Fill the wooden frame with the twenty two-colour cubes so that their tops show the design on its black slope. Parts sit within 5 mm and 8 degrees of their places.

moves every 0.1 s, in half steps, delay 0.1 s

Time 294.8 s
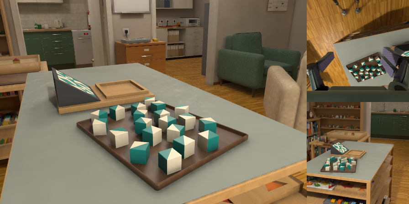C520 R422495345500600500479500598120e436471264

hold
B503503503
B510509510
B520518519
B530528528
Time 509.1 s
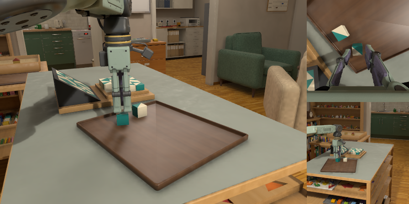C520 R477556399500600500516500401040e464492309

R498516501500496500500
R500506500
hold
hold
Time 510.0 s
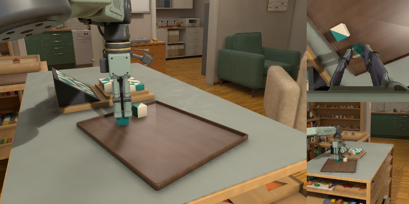C520 R477558399500600500517500401032e464493309

hold
hold
R499484498
R499466498
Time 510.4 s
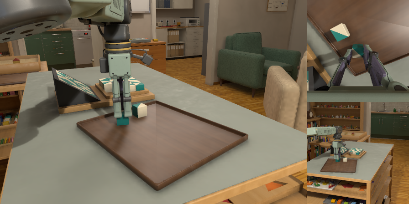C520 R476557399500600500517500401031e464493309

R500450500
R500446504
R494448520500496500500
R486456543500492500500
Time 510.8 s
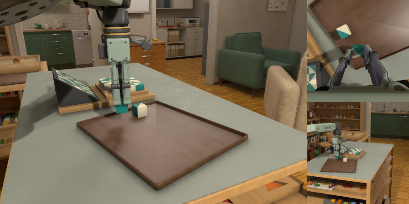C520 R476546400500600501518501402031e463488310

R479468568498490501500e523492564
R471478589500488500500e537518586
R466490602500488500500e539524599
R465498605500488500500
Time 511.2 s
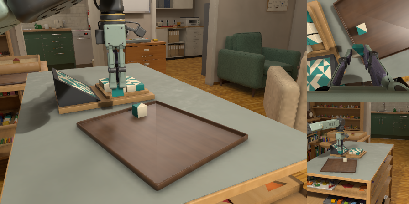C520 R470541420500600500527500404031e469490327

R464500607500490500500
R463500610502488499500
R467500604502488499500
R469500594502488499500
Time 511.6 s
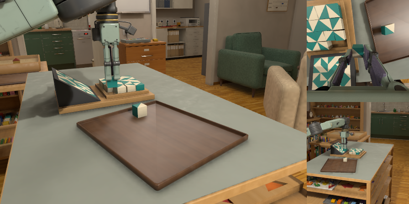C520 R462541441500600499535499406031e471489350

R475504578503490501500
R478508564503492501500
R486510543502494499500
R491508526502496499500
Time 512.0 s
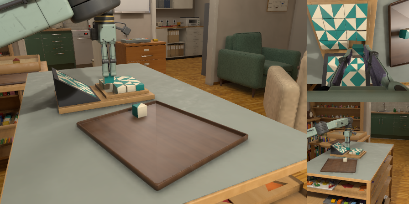C520 R458543453500600500540500408031e469489363

R497508512
R500510504
R502508499
R502506499
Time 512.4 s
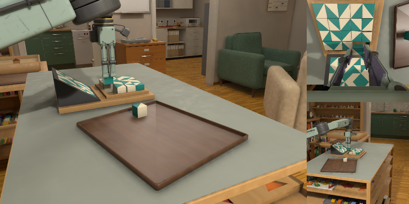C520 R458544454499600500540500408031e469490365

hold
hold
hold
R500512500
R501524502
